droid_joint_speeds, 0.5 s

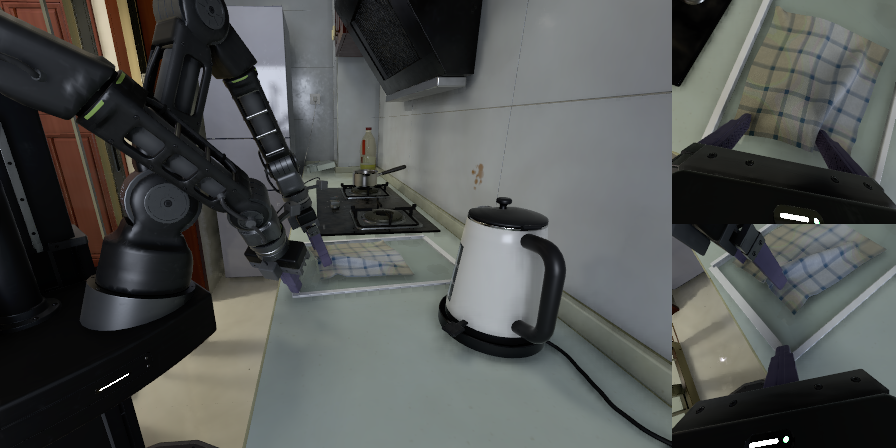R joints -67 61 8 93 19 21 123, 144 408 823, -20 50 -85, 93 37 0, 0. L joints 78 -7 -21 136 44 20 -82, 60 578 823, 19 29 -94, 84 -54 0, 110. Torso joints 500. Camera 613 14 1166, -63 71 -31, 75 66 -1

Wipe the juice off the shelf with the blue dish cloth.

[0.00, 0.00, 0.00, 0.00, 0.00, 0.00, 0.00, 1.00, 0.02, -0.05, -0.15, 0.08, 0.10, 0.05, -0.25, 0.00, 0.000]
